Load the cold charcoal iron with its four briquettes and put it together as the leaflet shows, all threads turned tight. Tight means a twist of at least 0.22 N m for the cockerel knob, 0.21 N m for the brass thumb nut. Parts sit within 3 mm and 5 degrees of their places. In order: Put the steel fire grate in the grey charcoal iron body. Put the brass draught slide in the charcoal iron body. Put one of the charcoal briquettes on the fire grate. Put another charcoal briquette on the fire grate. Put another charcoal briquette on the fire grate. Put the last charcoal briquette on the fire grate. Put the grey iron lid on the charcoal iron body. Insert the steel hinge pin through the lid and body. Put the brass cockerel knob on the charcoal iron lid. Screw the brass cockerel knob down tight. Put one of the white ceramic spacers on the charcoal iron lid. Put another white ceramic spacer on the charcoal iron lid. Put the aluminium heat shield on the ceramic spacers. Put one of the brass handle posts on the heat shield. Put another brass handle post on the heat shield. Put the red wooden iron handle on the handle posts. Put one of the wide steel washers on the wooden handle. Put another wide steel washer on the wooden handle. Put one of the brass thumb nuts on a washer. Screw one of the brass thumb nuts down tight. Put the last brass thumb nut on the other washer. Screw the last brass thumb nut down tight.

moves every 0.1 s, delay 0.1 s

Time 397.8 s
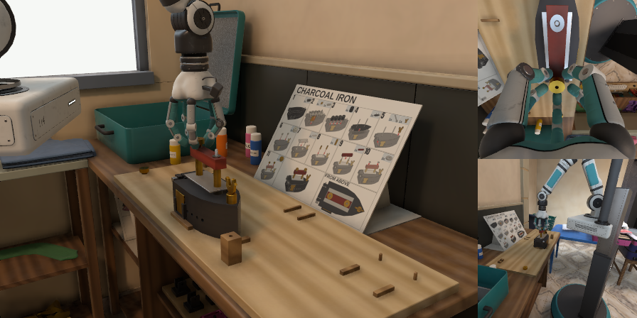C518 R478564485501600499403501523037t500474646i525492647m516522646r484521646l476492646e426422448

R499499499500452500500
R499499499500457500500
R499499499500470500500
R499499498500487500500
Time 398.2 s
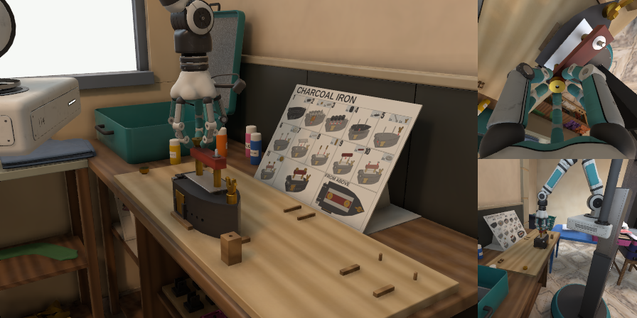C518 R478564485501600499408501462037t500474646i525492647m516522646r484521646l476492646e426422448

hold
hold
Rm500501500
R499500499500501500500t500503500i496501500m498498500r502497500l503501500
R499500499500502500500t500505500i495501500m498497500r503497500l504501500
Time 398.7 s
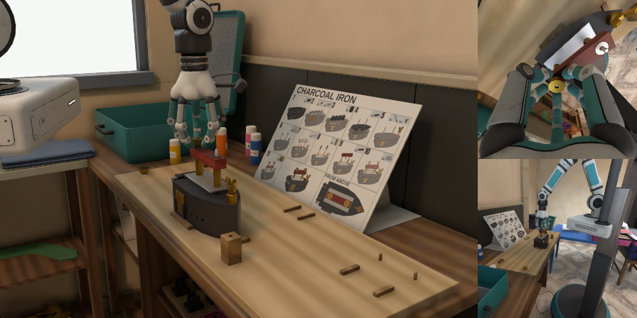C518 R478564485501600499409501460037t500474646i525492647m516522646r484521646l476492646e426422448

R500499499500503500500i495501500r503496500l505501500
R500499499500503500500t500505500i495502500m498497500r503496500l505502500
R499499499500503500500t500505500i495502500m498497500r503496500l505502500
R499499499500505500500t500499500i495502500m498497501r503496500l502501500
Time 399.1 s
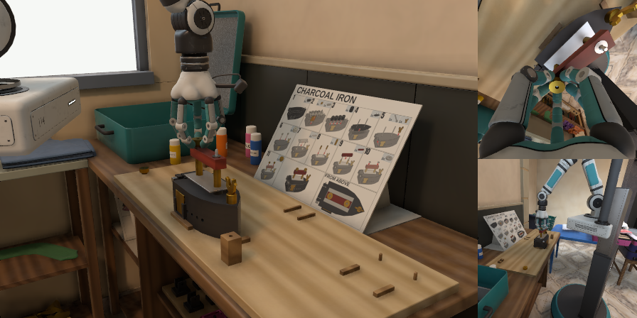C518 R478564485501600499407501464026t500480647i519494647m513518646r488517647l481494647e426422448

R499499499500518500500t500499499i499500499m497497500r500500499l500500499
R499499499501533500500m497496500
R499500499501543499500m497495500
R499499499500548499500t500503499i493503497m497496498r503494498l506502498
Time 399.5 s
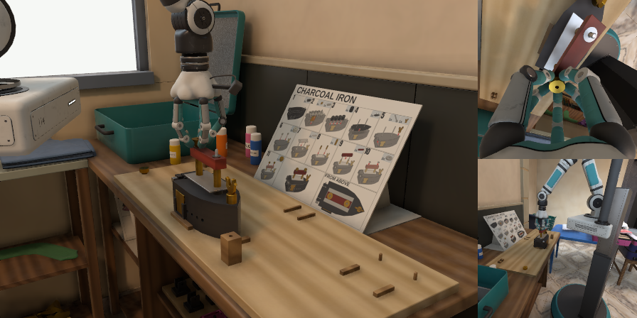C518 R478564485501600500400501499025t500478646i519493647m511515647r488517647l480494647e426422448

R499499499500551500500t500510495i484506491m491489491r509486492l516504492
R500499499501552500500t500516491i476509485m486482484r514480486l525507485
R500499499501551500500t500517490i474509483m485481483r515479484l526507483
R500498499500551499500t500515492i475508484m485482485l526506484
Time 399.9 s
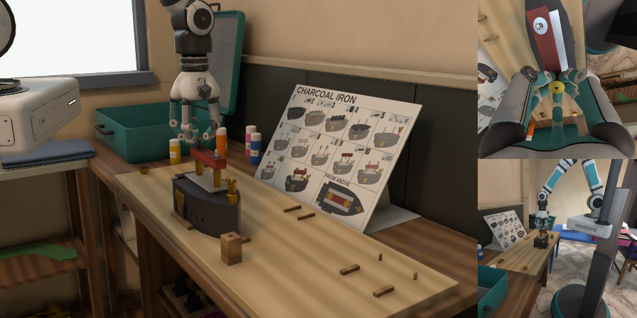C518 R478564485500600500434501576020t500481645i517494646m511513646r490515646l481496646e426422448

R500498499500551499500t500515492l526505484
R499498499501551500500l526504484
R499498498501551500500r514480485
R499498498500551500500
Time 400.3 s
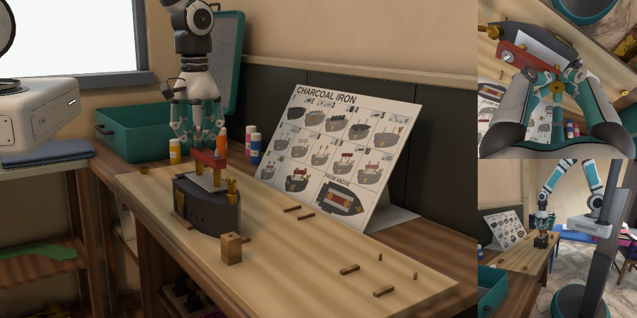C518 R478564485501600500507500600020t500481645i517494646m512512646r490515646l481496646e426422448

R499498498500551500500
R499498498500551500500m484484485
R499498498500552499500
R499498498500552499500m483484486l526502485
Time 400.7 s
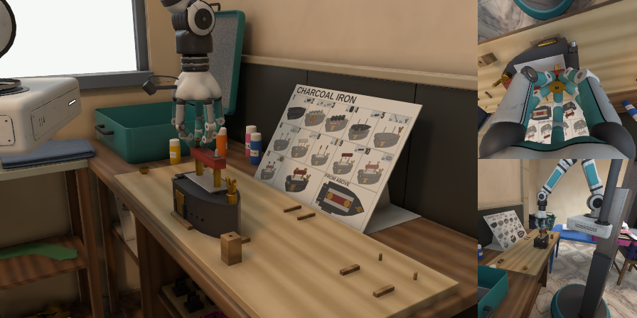C518 R478564485501600499575500566020t500481645i517493646m513512646r491516646l481498646e426422448

R498498498501551499500
R498498498501551500500i475510484m480486486r511478485l526499485
R498498498501552500500i476512483m479486485l526497485
R499498499500550499500m477488485r507476485l526495485
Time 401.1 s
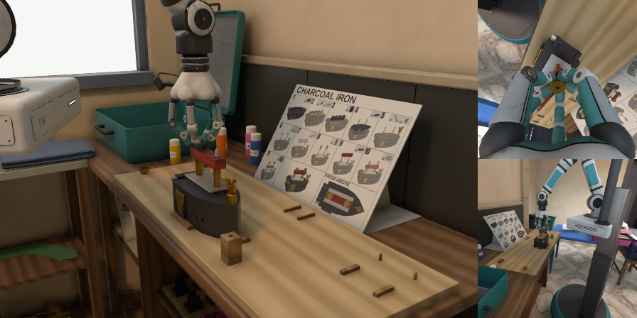C518 R478565485500600500600500504021t500481645i516491646m516510646r495517645l481500646e426422448

R499498498500538499500i479516484m475490485r504474485l527495484
R499497498500525500500i482519485m473494487r501472485
R499497497500519500500i484521486r500471485l528493484
R499497497500518500500t501514492i484522486m472496487r499470485l528492484
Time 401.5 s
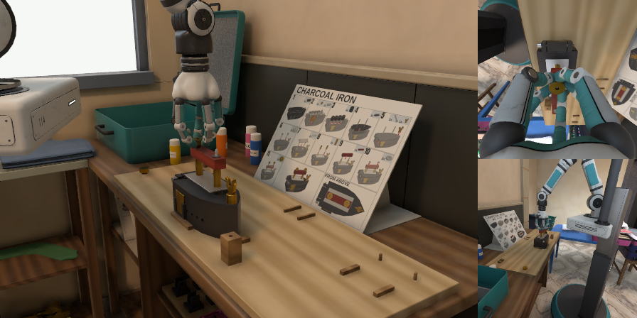C518 R478565485500600499588499452020t500483645i512488645m517507645r498518645l481499646e427422448

R499499499500499500500t501514492i485523486m471496487r498470485l529491484
Rt501514492i485525486m470496486r497469484l529490483
hold
Rt501513492i486524485r498468483
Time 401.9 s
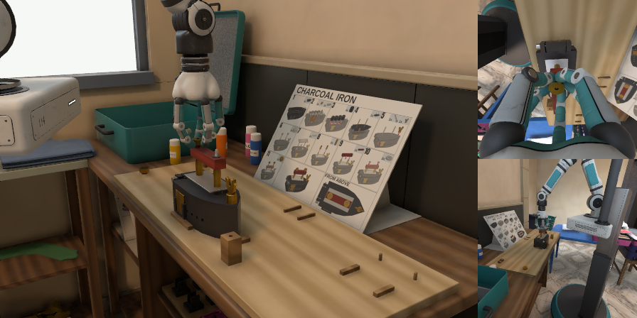C518 R479565486500600499589499454019t500483645i512491645m515508645r496518645l480495647e427422448

Rt501513492l530495482
R499499499500500500500t501513492i485523485
Rt501513492l531497481
Rt501513492
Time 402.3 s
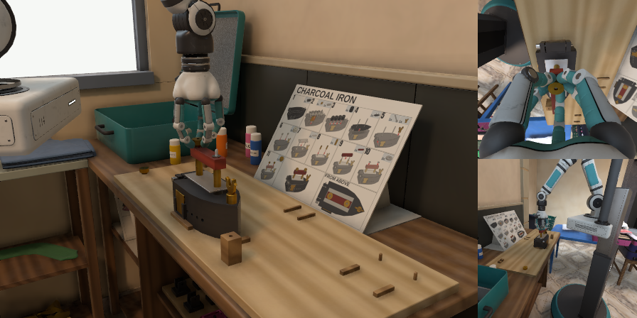C518 R479565486501600499589499455019t500483645i514494645m513509645r494518646l480493647e427422449

Rt501513492l531499481
Rt501513493i484520486m474495487
R499499499500500500500t501513493
Rt501513493
Rt501513493l531500481
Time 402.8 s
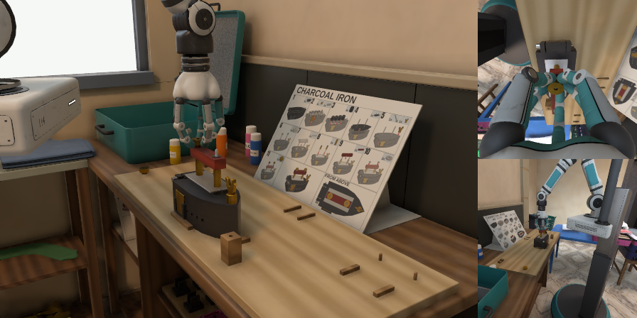C518 R479565486500600498590499457019t500483645i514494645m513510645r493518646l480493647e427422449

Rt501513493
Rt501508496i488509492m485494492r503480490l519502490
Rt500501499i498502499m497499499r500496499l504500499
Rt500499500i501500500m500501500r499500500l500499500
Rr499500500l500499500
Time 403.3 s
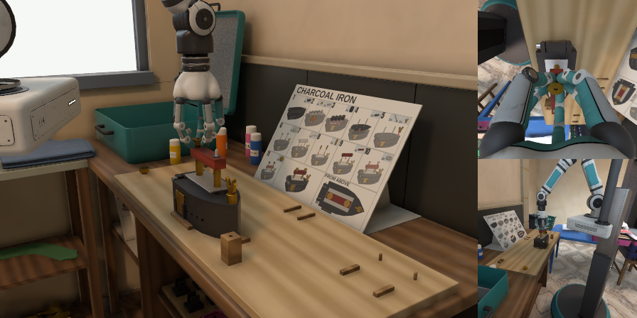C518 R479565486500600498590499457020t500482645i514493645m514509645r493519646l479494647e427422449

Rt500499500i501501500m499502500
Ri501501500m499502500r499500500l500499500
Rt500496499i504500499m501504499r497502499l497498499
Rt500494500i509499500m502509500r493502500l496498499
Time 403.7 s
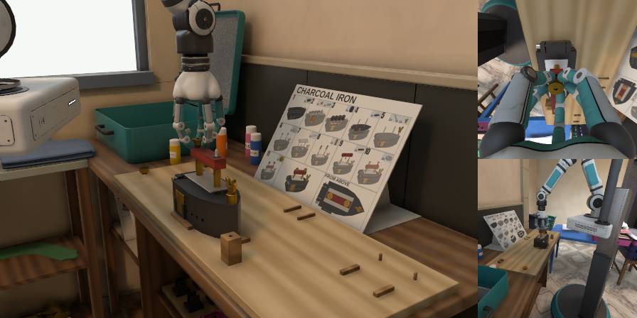C518 R479565486500600498589499455025t500480645i516493646m515512645r492521646l477493648e427422449

Rt500495501i509499501m502510501r492501500l497498499
Ri506499501m501507501r495500500l500500499
Rt500499501m500503501r498500500l501500500
Rl501501500
